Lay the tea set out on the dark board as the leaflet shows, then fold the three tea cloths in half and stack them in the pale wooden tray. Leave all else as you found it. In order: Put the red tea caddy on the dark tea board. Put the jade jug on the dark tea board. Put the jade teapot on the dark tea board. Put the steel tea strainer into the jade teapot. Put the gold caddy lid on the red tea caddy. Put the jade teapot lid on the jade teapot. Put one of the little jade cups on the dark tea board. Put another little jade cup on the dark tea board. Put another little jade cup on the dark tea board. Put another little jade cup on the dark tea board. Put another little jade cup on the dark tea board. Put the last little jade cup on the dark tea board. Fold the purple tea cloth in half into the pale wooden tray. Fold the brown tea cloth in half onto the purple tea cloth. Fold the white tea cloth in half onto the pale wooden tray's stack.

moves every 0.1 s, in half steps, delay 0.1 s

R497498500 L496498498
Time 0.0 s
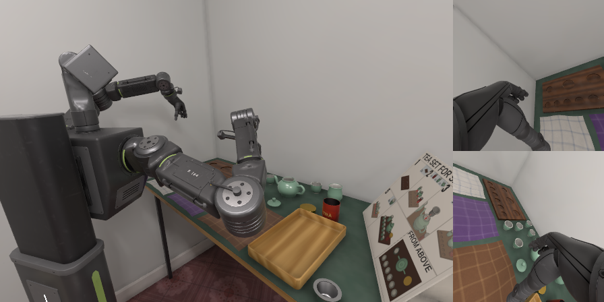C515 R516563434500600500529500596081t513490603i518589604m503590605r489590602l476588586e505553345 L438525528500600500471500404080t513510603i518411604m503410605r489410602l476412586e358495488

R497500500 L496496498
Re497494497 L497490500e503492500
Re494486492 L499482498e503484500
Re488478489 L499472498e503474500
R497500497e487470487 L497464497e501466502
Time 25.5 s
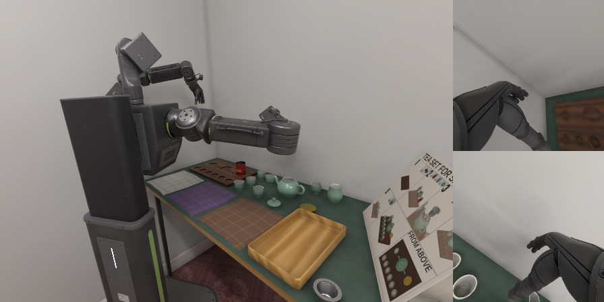C515 R567566500508599512578486561076t513495605i520584605m505584605r492534555l482533549e539535405 L460509567500600500470500404080t513510603i518411604m503410605r489410602l476412586e379479527

R552562324490522503500e404614419
R531570334488520507500e402604436
R513570349489516509500e404590453
R499568368489514509500e411576465
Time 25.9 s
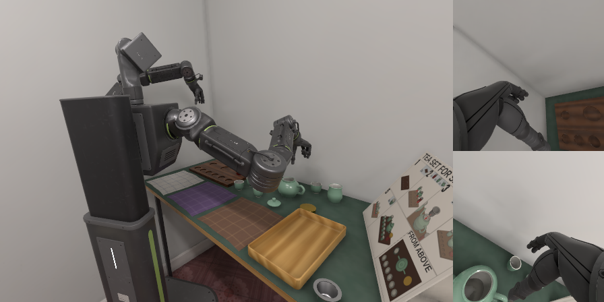C515 R578575471507600507585490552076t513495605i520584605m505584605r492534555l482533549e523555390 L460509567500600500470500404080t513510603i518411604m503410605r489410602l476412586e379479527

R492560390489512509500e423562476
R488550414491508508500e438546484
R487536441494506505500e457532492
R491522464495504504500e473518496
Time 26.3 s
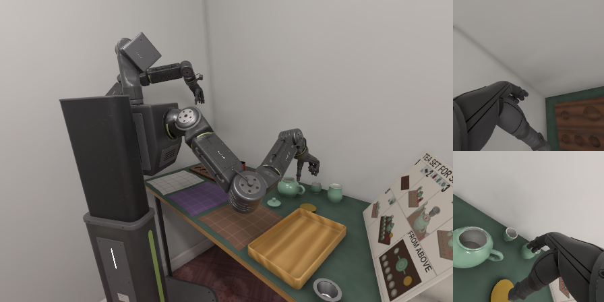C515 R577586451502600502589498546076t513495605i520584605m505584605r492534555l482533549e509567385 L460509567500600500470500404080t513510603i518411604m503410605r489410602l476412586e379479527

hold
hold
R497498497
hold
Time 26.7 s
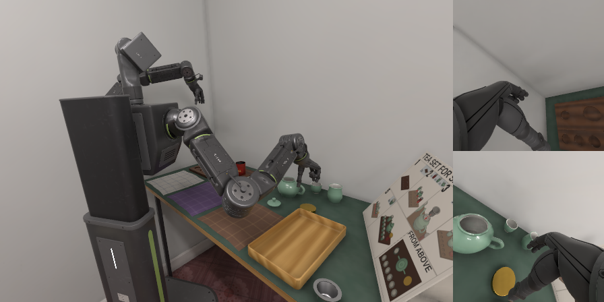C515 R576589446500600500590500544076t513495605i520584605m505584605r492534555l482533549e505569385 L460509567500600500470500404080t513510603i518411604m503410605r489410602l476412586e379479527

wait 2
R507500502t500501500i500498500m500498500l501499501e509492498
R517500504500498500500t500502500i500499500m500499500e519482497
R532504510t500507501i500497501m500496500r500500499l501500499e532468497
R546504514500496500500t499500500i499500500m500499500r500499500l500500499e544456500
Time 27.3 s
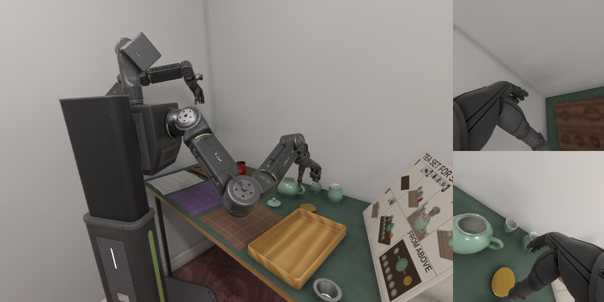C515 R577589447500600500590500544074t513496605i520583605m505583605r492534555l482533550e507568384 L460509567500600500470500404080t513510603i518411604m503410605r489410602l476412586e379479527

R563506520502494499500t500505501i500497500m500497500e556450508
R576508523502494499500t500499499i500500499m500499500r500500501l500500501e562456521
R583510525502494499500t500501500i500501500m500498500
R584510526502494499500t500506500i500498501m500496500r500501499l500500499
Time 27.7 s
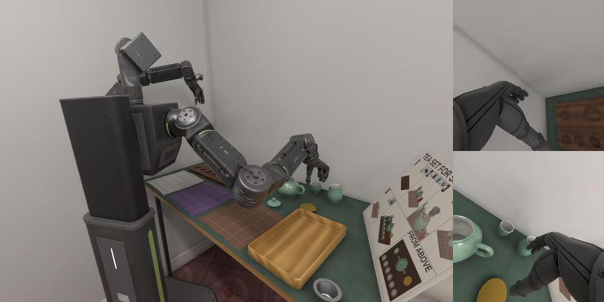C515 R587590450499600500588501547067t513500605i520580606m505580605r492533555l482533549e515560385 L460509567500600500470500404080t513510603i518411604m503410605r489410602l476412586e379479527

R584510526502492499500t500498500i500499500m500501500r500501500l501500500
R583512528500492497500t500497499r500499500l500500501e555480561
R578520531500494497500r500500501l500500501e550482563
R568530532
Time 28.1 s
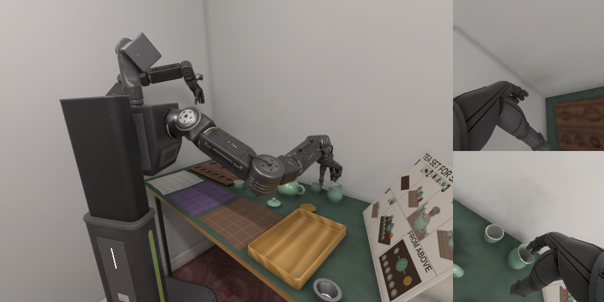C515 R601593454499600500586501551067t513500605i520580606m505580605r492534555l482533550e525556393 L460509567500600500470500404080t513510603i518411604m503410605r489410602l476412586e379479527

R548542523
R526550512
R508546504
R500536500
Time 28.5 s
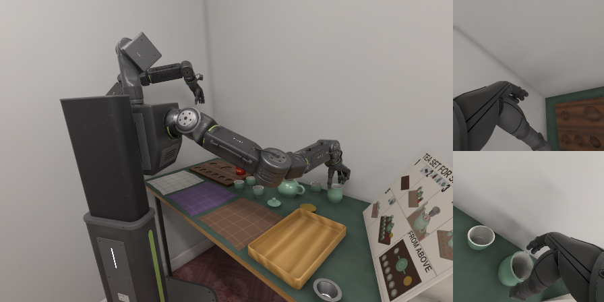C515 R611599458499600500585501552070t512498604i520580605m505581605r492534556l482533550e531554402 L460509567500600500470500404080t513510603i518411604m503410605r489410602l476412586e379479527

R497520500
hold
hold
hold
